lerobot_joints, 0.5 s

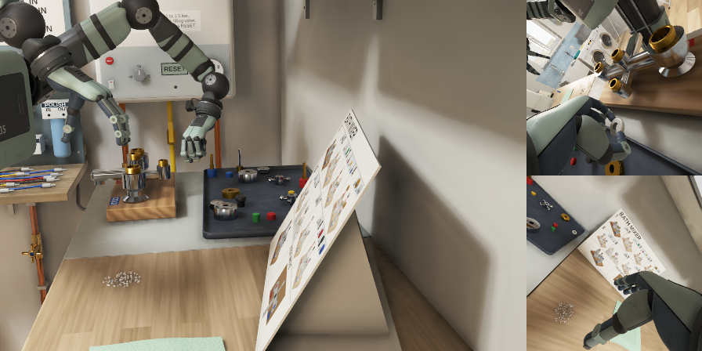R joints 158 51 61 137 73 -9 -7, 402 -210 248, 0 0 -100, 100 0 0, 81, tips 13 -10 103, 18 89 104, 3 90 105, -11 90 102. L joints 127 15 -32 89 -69 -49 -94, 429 297 84, 1 1 -100, 32 95 1, 12, tips 14 -22 90, 15 -55 92, 5 -38 53, -8 -36 47. Torso joints 767. Base. Camera 804 -1101 433, -14 96 -26, 99 14 -2
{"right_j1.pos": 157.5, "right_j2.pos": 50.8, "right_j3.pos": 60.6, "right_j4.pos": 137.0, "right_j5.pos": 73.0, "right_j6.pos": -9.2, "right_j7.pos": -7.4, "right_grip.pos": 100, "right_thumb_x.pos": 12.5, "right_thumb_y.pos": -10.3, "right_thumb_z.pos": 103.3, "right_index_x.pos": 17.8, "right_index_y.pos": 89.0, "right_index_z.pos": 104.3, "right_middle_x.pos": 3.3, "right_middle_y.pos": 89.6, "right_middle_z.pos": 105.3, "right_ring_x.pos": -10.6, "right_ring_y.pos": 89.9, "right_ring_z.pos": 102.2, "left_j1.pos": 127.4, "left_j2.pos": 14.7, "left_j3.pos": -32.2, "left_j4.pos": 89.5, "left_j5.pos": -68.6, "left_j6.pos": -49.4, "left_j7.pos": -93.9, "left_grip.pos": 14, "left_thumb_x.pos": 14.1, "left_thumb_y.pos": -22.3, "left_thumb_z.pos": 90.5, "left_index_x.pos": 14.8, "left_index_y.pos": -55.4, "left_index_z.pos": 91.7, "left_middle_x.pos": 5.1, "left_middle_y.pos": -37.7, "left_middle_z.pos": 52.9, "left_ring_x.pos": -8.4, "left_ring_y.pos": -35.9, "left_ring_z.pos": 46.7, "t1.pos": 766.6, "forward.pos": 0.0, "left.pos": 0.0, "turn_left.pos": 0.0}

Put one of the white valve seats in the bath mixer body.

{"right_j1.pos": 157.5, "right_j2.pos": 50.7, "right_j3.pos": 60.6, "right_j4.pos": 136.9, "right_j5.pos": 73.0, "right_j6.pos": -9.2, "right_j7.pos": -7.4, "right_grip.pos": 100, "right_thumb_x.pos": 12.5, "right_thumb_y.pos": -10.3, "right_thumb_z.pos": 103.3, "right_index_x.pos": 17.8, "right_index_y.pos": 89.0, "right_index_z.pos": 104.3, "right_middle_x.pos": 3.3, "right_middle_y.pos": 89.6, "right_middle_z.pos": 105.3, "right_ring_x.pos": -10.6, "right_ring_y.pos": 89.9, "right_ring_z.pos": 102.2, "left_j1.pos": 136.0, "left_j2.pos": -1.0, "left_j3.pos": -50.1, "left_j4.pos": 116.4, "left_j5.pos": -66.5, "left_j6.pos": -56.6, "left_j7.pos": -133.2, "left_grip.pos": 0, "left_thumb_x.pos": 14.0, "left_thumb_y.pos": -25.1, "left_thumb_z.pos": 89.1, "left_index_x.pos": 15.6, "left_index_y.pos": -51.1, "left_index_z.pos": 89.7, "left_middle_x.pos": 5.1, "left_middle_y.pos": -37.7, "left_middle_z.pos": 52.8, "left_ring_x.pos": -8.4, "left_ring_y.pos": -36.0, "left_ring_z.pos": 46.6, "t1.pos": 766.2, "forward.pos": -0.1, "left.pos": -0.1, "turn_left.pos": 0.0}
